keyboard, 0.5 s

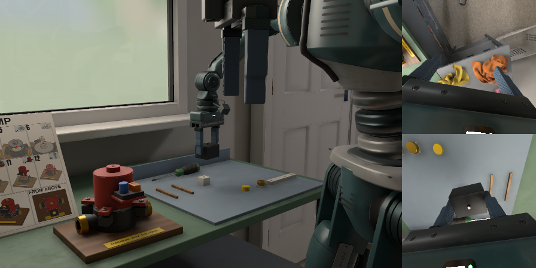R 19 258 1210, 0 100 0, -65 0 -76, 59. L 47 28 467, 0 100 0, 13 0 -99, 110. Base. Camera 393, 0 17 99, 100 0 0

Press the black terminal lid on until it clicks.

R> a45 r25 s108 e3 x8
